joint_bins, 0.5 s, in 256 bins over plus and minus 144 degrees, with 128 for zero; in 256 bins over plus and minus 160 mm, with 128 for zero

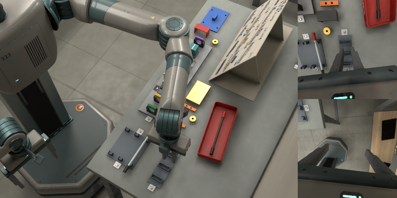R joints 97 50 -80 133 -76 98 -96, 436 -222 1024, 0 0 -100, 0 -100 0, 128. L joints 90 24 -89 80 89 -91 -16, 695 123 934, 1 0 -100, 95 31 1, 24. Torso joints 672. Base. Camera 1054 -259 2198, -39 34 -86, 72 69 -5

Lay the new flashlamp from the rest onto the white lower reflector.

127 128 128 128 127 128 128 255 127 122 129 135 127 128 138 47 134 128 128 128
